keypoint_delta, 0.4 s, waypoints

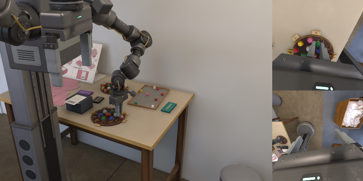R -128 188 509, 0 100 0, -30 0 -96, 110. L -92 726 1270, 0 100 0, -54 0 -84, 16. Base. Camera 779, 0 42 91, 100 0 0

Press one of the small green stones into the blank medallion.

R500499501 L492502489508501515491501488 B500500500
